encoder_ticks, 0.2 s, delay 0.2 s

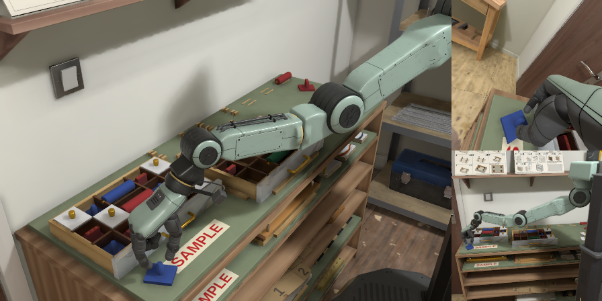R joints -39 58 36 2 -57 -4, 703 546 71, 0 0 -100, 73 68 0, 16, tips 19 31 149, 20 81 150, 8 52 89, -13 48 80. Torso joints 635. Base. Camera 392 1222 777, 20 -84 -51, -97 -23 -1
1600,2708,2454,2076,1400,2003,16,19,31,149,20,81,150,8,52,89,-13,48,80,635,0,0,2048

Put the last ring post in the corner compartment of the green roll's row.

1600,2712,2412,2077,1439,2001,6,20,37,149,21,73,150,8,52,89,-13,49,79,635,0,0,2048
